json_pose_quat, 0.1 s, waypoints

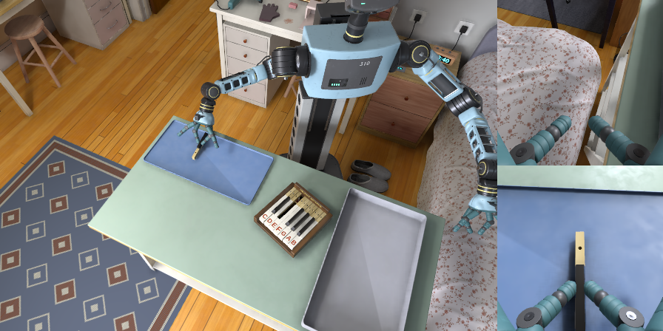R 126 -585 49, 62 -31 -72, -45 -89 0, 112, tips 19 -88 118, 19 88 118, -19 10 132, -19 -10 132. L 662 367 125, 70 -15 -69, -20 -98 1, 112, tips 19 88 119, 19 -88 119, -19 -17 132, -19 17 131. Base. Camera 1061 -457 1254, -55 5 -83, 9 100 0
{"right": {"position": [0.126, -0.585, 0.049], "rotation": [0.084, 0.903, -0.213, 0.363], "gripper": 0.112, "thumb": [0.019, -0.088, 0.118], "index": [0.019, 0.088, 0.118], "middle": [-0.019, 0.010, 0.132], "ring": [-0.019, -0.010, 0.132]}, "left": {"position": [0.662, 0.367, 0.125], "rotation": [0.042, 0.916, -0.093, 0.388], "gripper": 0.112, "thumb": [0.019, 0.088, 0.119], "index": [0.019, -0.088, 0.119], "middle": [-0.019, -0.017, 0.132], "ring": [-0.019, 0.017, 0.131]}, "base": [0.000, 0.000, 0.000]}

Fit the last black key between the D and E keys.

{"right": {"position": [0.134, -0.578, 0.095], "index": [0.019, 0.089, 0.118], "middle": [-0.019, -0.008, 0.124], "ring": [-0.019, 0.007, 0.124]}, "left": {"position": [0.663, 0.367, 0.125], "rotation": [0.043, 0.913, -0.093, 0.395], "middle": [-0.019, -0.017, 0.131]}, "base": [0.000, 0.000, 0.001]}
